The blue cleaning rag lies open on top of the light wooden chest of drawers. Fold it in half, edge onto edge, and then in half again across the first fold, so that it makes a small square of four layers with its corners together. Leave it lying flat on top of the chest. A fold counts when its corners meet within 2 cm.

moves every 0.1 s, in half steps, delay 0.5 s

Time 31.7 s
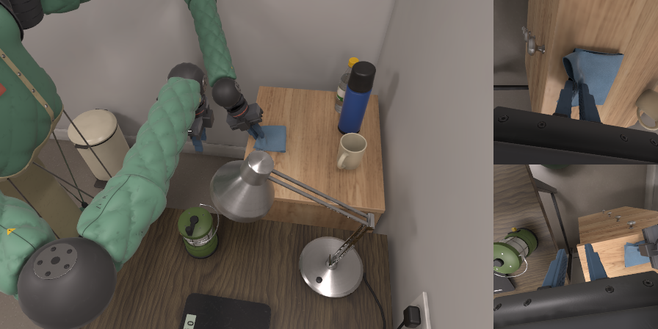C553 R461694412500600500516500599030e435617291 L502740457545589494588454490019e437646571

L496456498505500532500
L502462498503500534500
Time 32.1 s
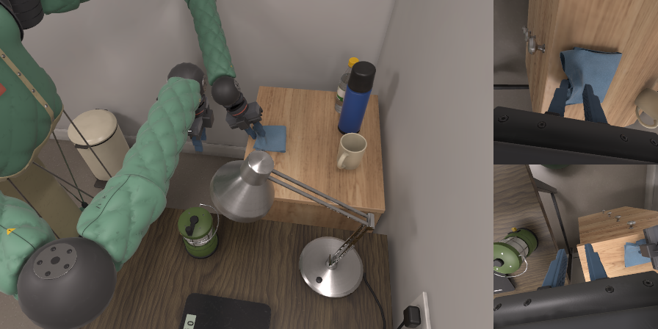C553 R461694412500600500516500599030e435617291 L501737457542591495590458490024e437643571

L508486498503500520500
L502492498
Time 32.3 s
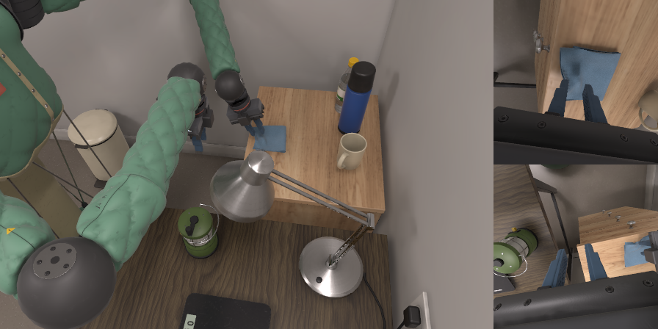C553 R461694412500600500516500599030e435617291 L501733457531595497594468489024e439640570

hold
hold
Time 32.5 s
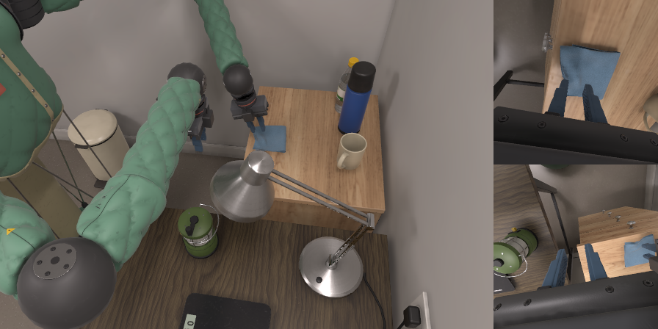C553 R461694412500600500516500599030e435617291 L502730457519598497597480489024e441637568

L520506505500500500486
L544516513500500500476
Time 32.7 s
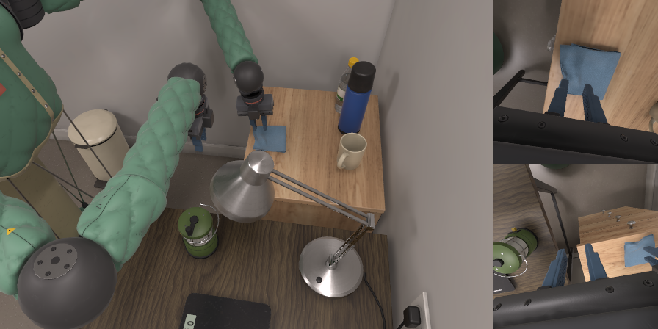C553 R462694412500600500516500599030e435617291 L503729457511599498599489488024e443636566

L561524522e519510473
L567528528
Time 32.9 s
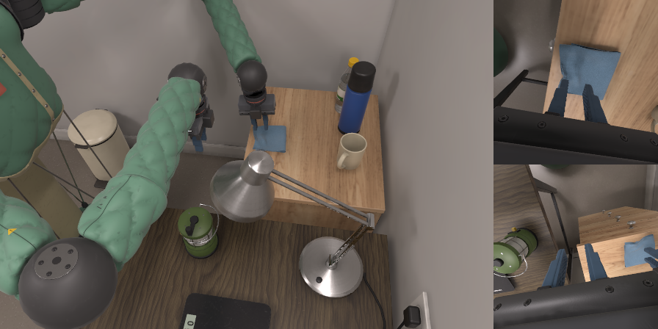C553 R461694412500600500516500599030e435617291 L503729457511599498599489488024e443636566

L561532524
L545536519
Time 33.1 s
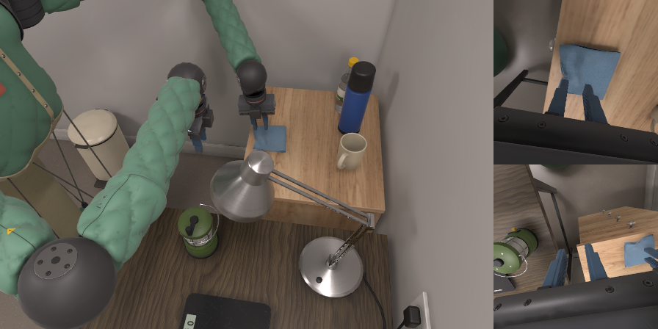C553 R461694412500600500516500599030e435617291 L505729457511599498599489488024e443637566

L528530509
L514520504
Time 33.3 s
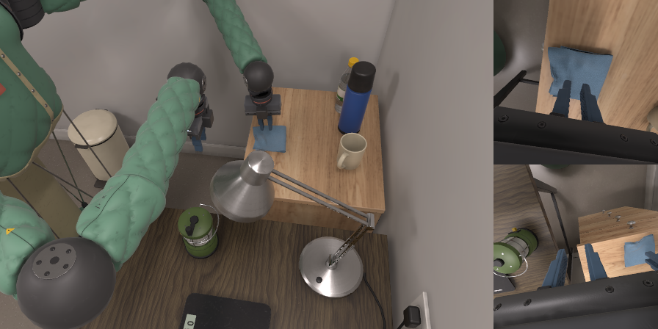C553 R462694412500600500516500599030e435617291 L513733460510599498599490488000e444637564

L508510498
L510504498
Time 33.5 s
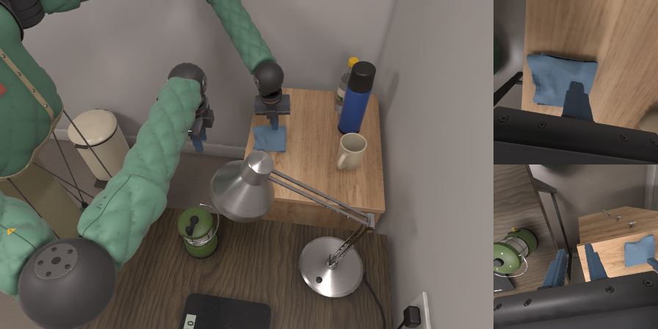C553 R462694412500600500516500599030e435617291 L520737463510599498599490488000e445639563

L510500496
L510498496
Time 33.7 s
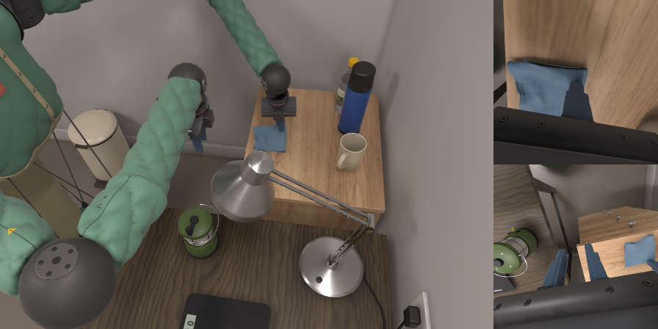C553 R461694412500600500516500599030e435617291 L522740464510599498599490488000e446640561

L506490498
L500482498
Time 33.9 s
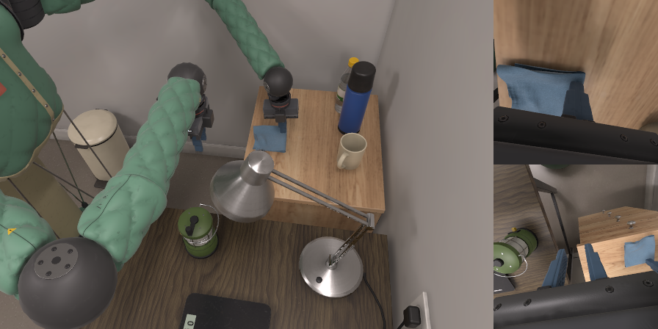C553 R461694412500600500516500599030e435617291 L523741464510599498599490488000e446641561

L490470496
L478462491e506486496
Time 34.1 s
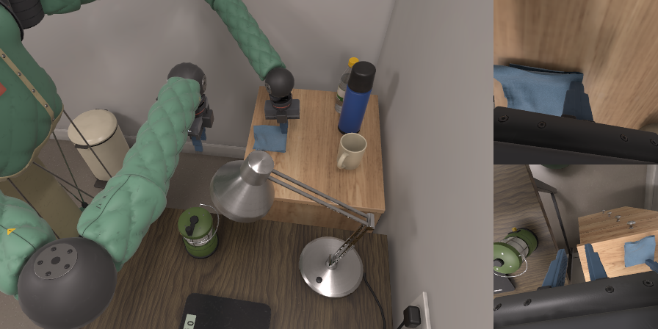C553 R461694412500600500516500599030e435617291 L524742464510599498599489488000e447642560

L453460480
L431464468
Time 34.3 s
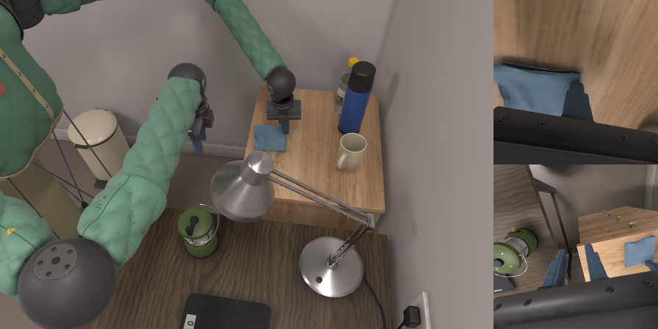C553 R462694412500600500516500599030e435617291 L525742463510599498599489488000e447642559

L423478464
L431494468
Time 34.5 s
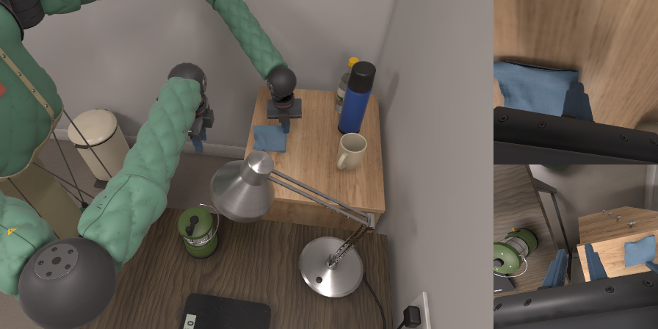C553 R461694412500600500516500599030e435617291 L524738463511599498599489489000e447641560

L457500479
L484500493
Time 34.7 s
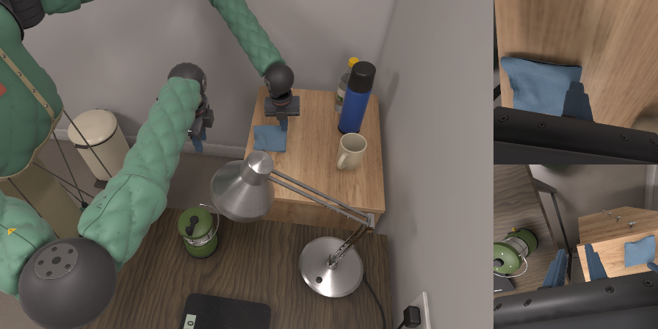C553 R461694412500600500516500599030e435617291 L521735462511599498599489488000e447638561

hold
hold
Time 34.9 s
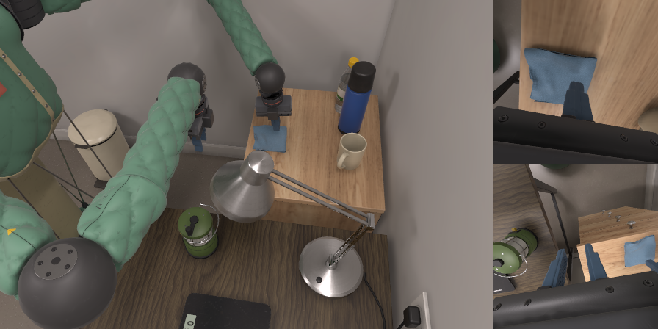C553 R461694412500600500516500599030e435617291 L513732458511599498599489488000e446638563

L496476498500500502520
L496456498500500504540
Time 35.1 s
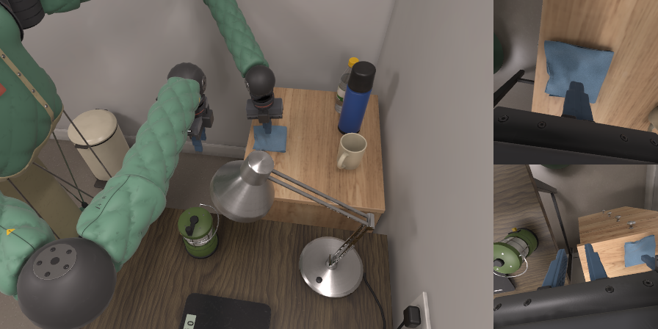C553 R461694412500600500516500599030e435617291 L507733455511599498599489488000e445638563

L496436500e506476496
L492426502502500504535e504470500
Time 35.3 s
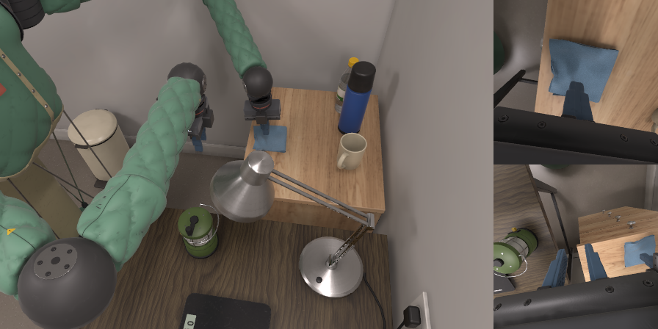C553 R462694412500600500516500599030e435617291 L508733456511599498599489488000e445639563

L490424502e502470502
L488428504500500504520e502476500
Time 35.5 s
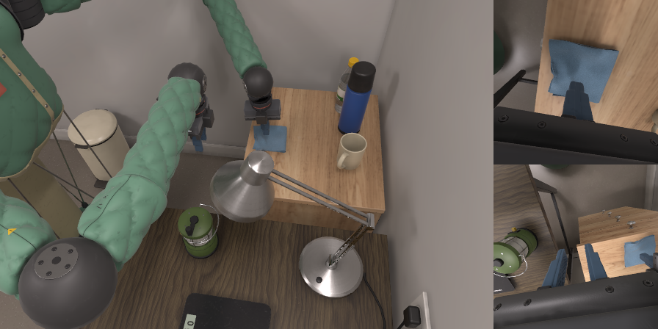C553 R462694412500600500516500599030e435617291 L507731456510600498599490489014e445638563

L488442504500500504500
L490454504500500504500
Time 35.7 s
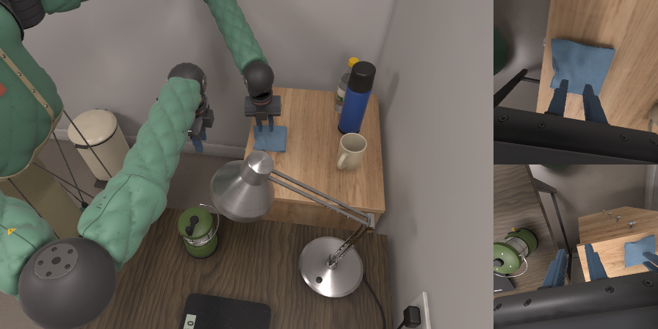C553 R461694412500600500516500599030e435617291 L507726456509600498599491489040e445635564

L494472502
hold
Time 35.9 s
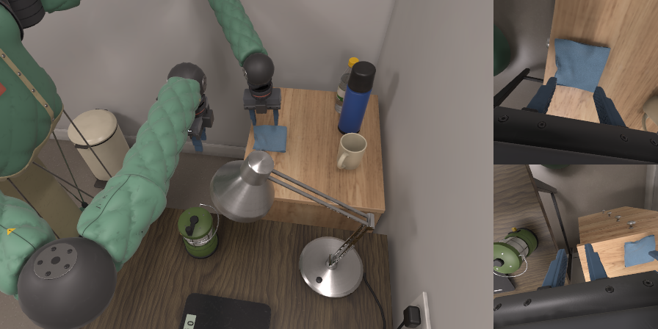C553 R461694412500600500516500599030e435617291 L506718456508600499599492488060e444631565

hold
hold
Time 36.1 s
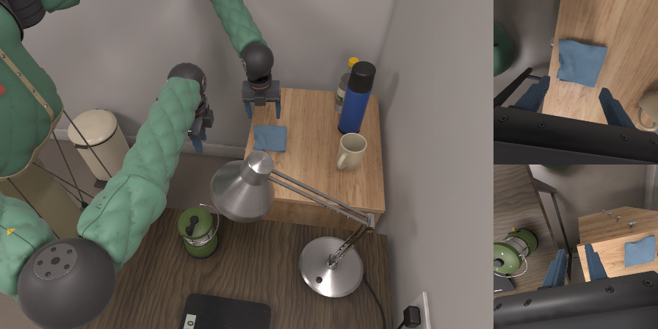C553 R461694412500600500516500599030e435617291 L505712457506600499599494488080e444629566

hold
hold
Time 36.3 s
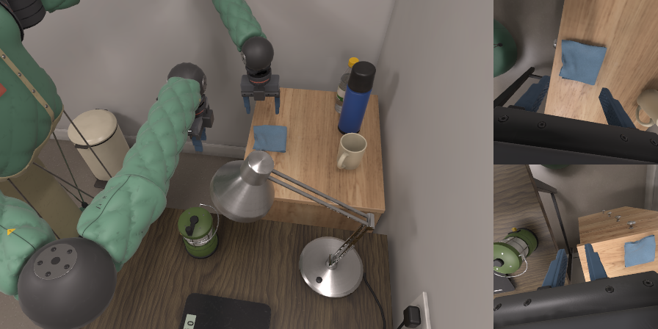C553 R461694412500600500516500599030e435617291 L505709457505600499599494488080e443628567

hold
hold
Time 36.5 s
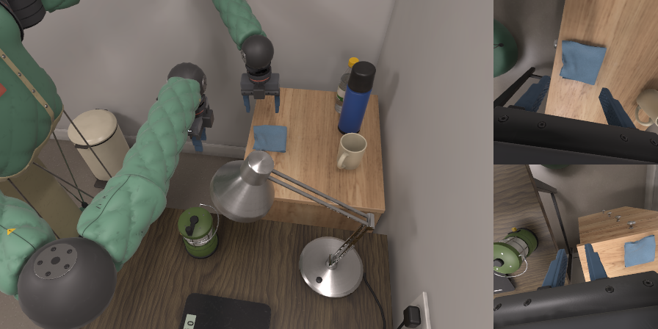C553 R461694412500600500516500599030e435617291 L505709457505600499599495488080e443628567

hold
hold
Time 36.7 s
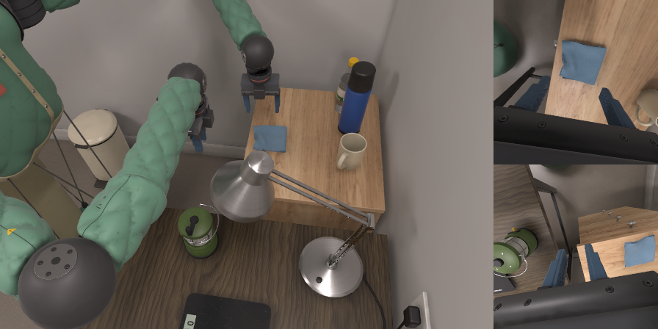C553 R461694412500600500516500599030e435617291 L505709457505600499599495488080e443628567

hold
hold
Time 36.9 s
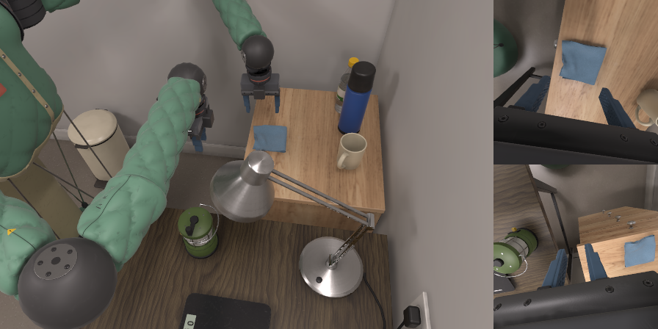C553 R461694412500600500516500599030e435617291 L505709457505600499599495488080e443628567

hold
hold
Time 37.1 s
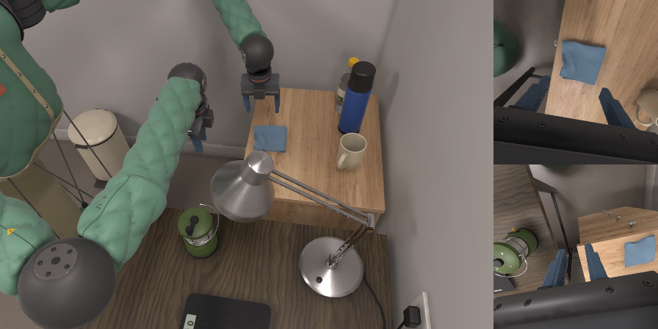C553 R461694412500600500516500599030e435617291 L505709457505600499599495488080e443628567

done
